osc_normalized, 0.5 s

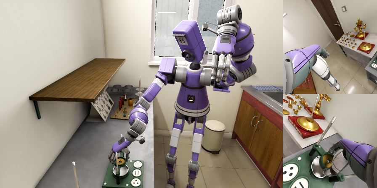R 630 -279 94, 1 -2 -100, 65 -76 2, 57, tips 15 11 124, 24 83 125, 6 82 126, -10 43 55. L 586 121 620, 0 0 -100, -100 0 0, 96, tips 15 12 123, 21 -106 124, 4 -106 125, -13 -107 122. Base. Camera 1240 104 783, -85 -36 -38, -39 92 0

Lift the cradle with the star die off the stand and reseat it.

[0.001, -0.001, -0.046, 0.000, 0.000, 0.000, 0.13, -0.012, -0.089, 0.027, 0.003, 0.050, 0.008, 0.001, 0.047, 0.014, 0.000, 0.000, 0.000, 0.000, 0.000, 0.000, 0.000, 0.000, 0.000, -1.00, 0.000, 0.000, 0.000, 0.000, 0.000, 0.000, 0.000, 0.000, 0.000, 0.000, 0.000, 0.000, 0.000, 0.000, 0.000]
